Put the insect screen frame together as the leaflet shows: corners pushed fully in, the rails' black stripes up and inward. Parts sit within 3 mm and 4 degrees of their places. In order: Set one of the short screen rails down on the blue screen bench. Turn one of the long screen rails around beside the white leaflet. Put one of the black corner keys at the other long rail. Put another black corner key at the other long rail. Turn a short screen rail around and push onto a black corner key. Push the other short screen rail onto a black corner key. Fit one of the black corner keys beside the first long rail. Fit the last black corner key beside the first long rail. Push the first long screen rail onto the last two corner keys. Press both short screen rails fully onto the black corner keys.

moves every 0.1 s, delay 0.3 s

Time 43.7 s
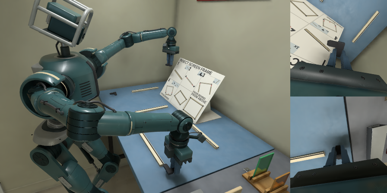C526 R532641377500600500540500408015e466568347 L544594566500600501432500574015e471554572

L483519451499505501500e501502500
L481522453499504500500e502502499
L479524455499504500500e503502498
L477525457499504500500e505502497
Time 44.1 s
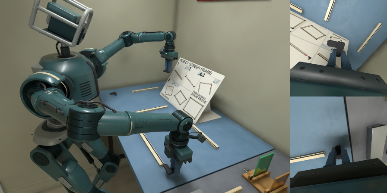C526 R532641377500600500540500408015e466568347 L539599543500600501440499580015e470552572

L475526457499504500500
L473526459499503501500
L472526460499503501500
L470525461499503500500
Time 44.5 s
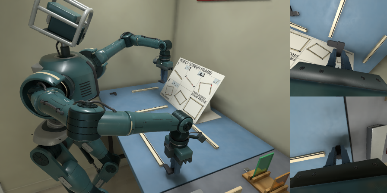C526 R532641377500600500540500408015e466568347 L530610523501600501446500584015e472553571

L469525463499503500500e511498487
L468525464499503500500
L467524464500503500500
L465524463499504501500
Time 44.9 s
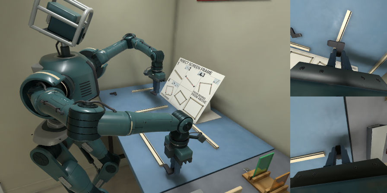C526 R532641377500600500540500408015e466568347 L517621505500600500450500586015e476554567

L466523463499504501500
L466523463499504500500e520499466
L467521464499504500500
L475516472
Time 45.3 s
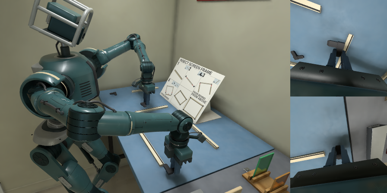C526 R532641377500600500540500408015e466568347 L503632489500600500454500589015e484554558

L484511482500502501500
R500500500 L493505491
hold
L501500500499500500500
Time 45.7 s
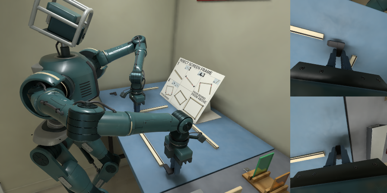C526 R532641377500600500540500408015e466568347 L491640475500600500458500591015e493554543

hold
hold
hold
R498506508 L505506497
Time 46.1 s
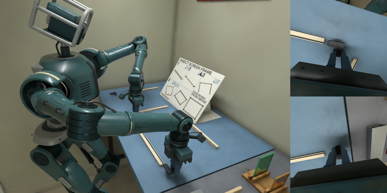C526 R532641377500600500540500408015e465568347 L490641473500600500459500591015e494555541

R497512515500501500500 L509512494
R498514511 L507514496
R499513504 L503512499
R500510501 L500510500
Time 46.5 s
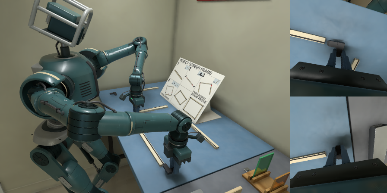C526 R531643380500600500540500408015e466568347 L492643472500600500459500591015e494556540

R500507500 L500507499
R500504500 L500504500
hold
L500500500
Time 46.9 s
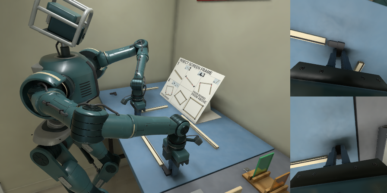C526 R531648382500600500539500408015e467570348 L493648472500600500459500591015e496559538

hold
hold
L500502500
L500503500
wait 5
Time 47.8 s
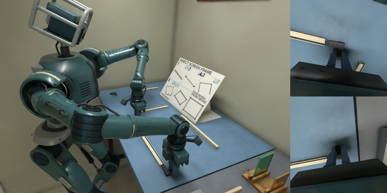C526 R531648382500600500539500408015e467571348 L493649472500600500459500591015e496560538

R500501500 L500502499
R499500501 L500500498
R498500504 L501500495
R497500507 L503500492
R497500509 L503500490
R497500509 L503500491
R496500509 L504500490
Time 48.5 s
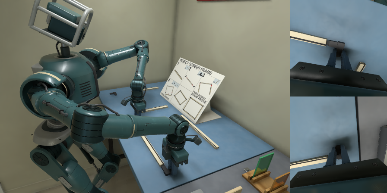C526 R530648383500600500539500408015e467571348 L493649470500600500459500591015e496560537

R496500509 L504500491
R497500508 L503500492
R498500506 L502500493
R498500505 L502500495
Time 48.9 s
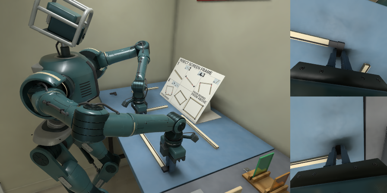C526 R529648387500600500539500408015e468570348 L495649466500600500459500591015e498561533

R499500503 L501500496
Le500497497
R499500501
L501500499
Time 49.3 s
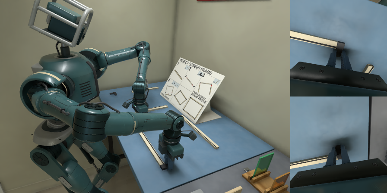C526 R527648389500600500539500408015e468570349 L496649464500600500459500591015e498561531

R499500501501500500500
R500500501 L501500499499500500500
hold
hold
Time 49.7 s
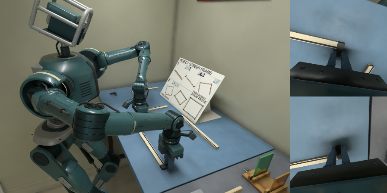C526 R527648389500600499539499408015e468570349 L496649464500600501460499592015e498560530

hold
L500500499
R500500500500500500512 L500500500500500499512
hold
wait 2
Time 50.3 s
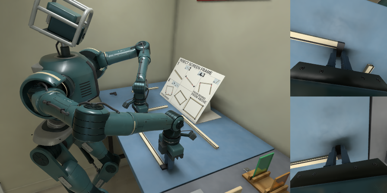C526 R528648389500600500539500408015e468570349 L496649464500600500460500592015e498561530

R500498500 L500498500
R500490500 L500490500
R499483501500498500500 L501482501500502500504
R496485506500490500500 L504486506500511500500
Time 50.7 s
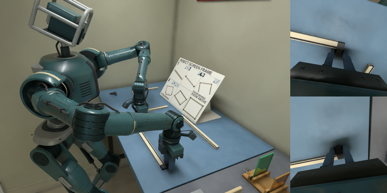C526 R528648389500600500540500408027e468570349 L496649464500600500460500592027e498560530

R493493511500481501500e500495501 L508494512500522500500
R491496515500473501500e501495502 L512496516500530500500
R489496518500469500500e501496502 L514496518500534499500
R488496519500467500500e501496502 L514497518500536499500
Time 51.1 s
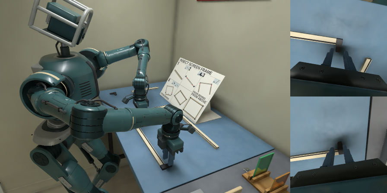C526 R526642391500600500549500413027e467568348 L497643466500600500471500596031e497558533

R488497519501467500500 L514497519500537499500
R488498519501468500500 L514497519500536499500
R487498519500467501500 L514497519501536499500e493500517
R488498519500467501500 L515497519501537499500e493500515
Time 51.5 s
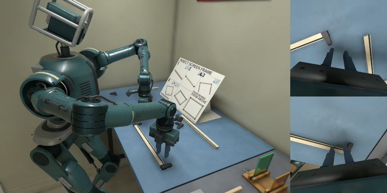C526 R521640399500600500584500446027e468566349 L503641473500600500524500597031e495559541

R489498518500467500500 L514497518500537500500e493503516
R488499519500467500500 L514498519500537500500e493504515
R488499518501469501500 L514498519501536499500e493503515
R491500514501476501500 L514498519501536499500e493503514
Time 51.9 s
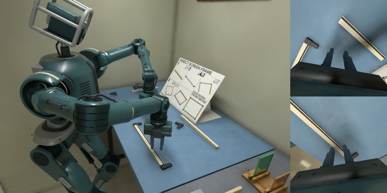C526 R515639407500600500600500494027e469566351 L509640482500600500572500570031e492560549

R494500509500484500500 L514498518500537499500e493503513
R497500504500492500500 L514498518500537499500
R499500501 L514498519501536499500
L514499519501536499500
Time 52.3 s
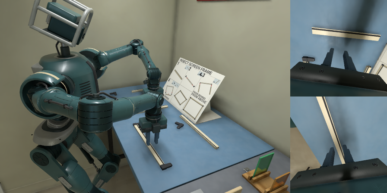C526 R511639414500600500594500535027e470565353 L515639491500600500598500521031e488562556

L514499519500537500500
L514499519500537500500e494501508
L514500519501537499500
L514499518501537499500
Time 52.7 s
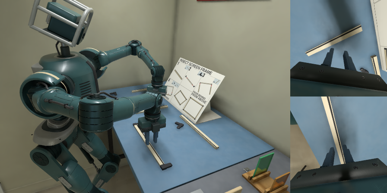C526 R510639415500600500592500539027e471565353 L520638499500600500594500465031e485564561

L513500518500535499500
L510500514500527499500
L507500509500518500500
L504500504500509500500
